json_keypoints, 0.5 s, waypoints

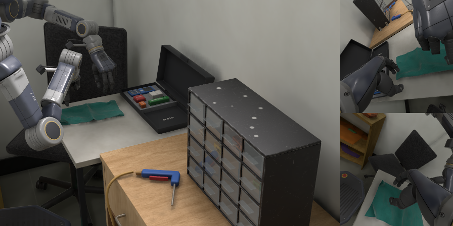R 284 62 49, -3 1 -100, -6 100 2, 39, tips 15 20 125, 23 74 126, 6 74 126, -10 40 66, -21 39 59. L 427 140 49, -2 -2 -100, -49 87 -1, 39, tips 15 -20 124, 24 -74 126, 6 -74 125, -10 -40 66, -22 -39 60. Base. Camera 314 -1838 996, 17 86 -48, 98 -19 0
{"right": {"points": [288.0, 60.5, 168.7, 285.7, 32.9, 48.3, 282.2, 91.7, 49.3], "thumb": [15.1, 20.0, 124.6], "index": [23.5, 73.7, 125.9], "middle": [6.3, 74.0, 125.6], "ring": [-9.6, 40.1, 66.2], "little": [-21.2, 39.5, 59.5]}, "left": {"points": [429.3, 143.0, 169.2, 412.7, 165.9, 48.9, 441.6, 114.2, 49.7], "thumb": [14.6, -19.7, 124.4], "index": [23.8, -74.0, 125.6], "middle": [6.1, -73.9, 125.3], "ring": [-9.6, -40.3, 65.7], "little": [-21.6, -39.2, 59.8]}, "base": [0.0, 0.0, 0.000]}

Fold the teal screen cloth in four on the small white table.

{"right": {"points": [362.8, 10.8, 175.1, 336.9, -6.2, 55.4, 366.7, 45.6, 56.6], "thumb": [15.2, 19.3, 124.6], "index": [23.4, 74.1, 125.8], "middle": [6.3, 74.4, 125.5], "ring": [-9.6, 40.2, 66.3], "little": [-21.0, 39.5, 59.5]}, "left": {"points": [381.8, 146.5, 175.1, 350.1, 146.5, 55.5, 403.2, 118.5, 56.5], "thumb": [14.8, -19.2, 124.9], "index": [23.8, -74.3, 125.6], "middle": [6.1, -74.1, 125.9], "ring": [-9.6, -40.2, 65.7], "little": [-21.5, -39.3, 59.9]}, "base": [0.0, -0.2, 0.000]}
